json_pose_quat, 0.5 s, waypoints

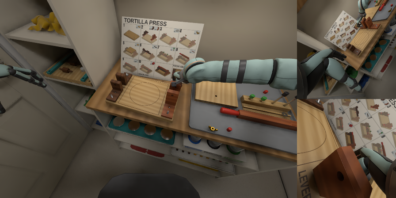R 577 -135 43, -1 -1 -100, 98 20 -1, 14, tips 14 21 91, 14 58 92, 5 37 58. L 331 326 263, 0 0 -100, -87 50 0, 81, tips 13 10 103, 18 -89 104, 3 -90 105. Base. Camera 145 2 498, 61 1 -80, 1 -100 0
{"right": {"position": [0.577, -0.135, 0.043], "rotation": [0.000, -0.631, -0.776, 0.004], "gripper": 0.014, "thumb": [0.014, 0.021, 0.091], "index": [0.014, 0.058, 0.092], "middle": [0.005, 0.037, 0.058]}, "left": {"position": [0.331, 0.326, 0.263], "rotation": [0.000, -0.501, 0.866, 0.000], "gripper": 0.081, "thumb": [0.013, 0.010, 0.103], "index": [0.018, -0.089, 0.104], "middle": [0.003, -0.090, 0.105]}, "base": [0.000, 0.000, 0.000]}

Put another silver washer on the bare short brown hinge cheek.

{"right": {"position": [0.536, -0.184, 0.073], "rotation": [0.000, -0.713, -0.701, 0.004], "gripper": 0.017, "thumb": [0.014, 0.018, 0.091], "index": [0.013, 0.060, 0.092], "middle": [0.005, 0.036, 0.062]}, "left": {"rotation": [0.001, -0.501, 0.866, 0.000]}}
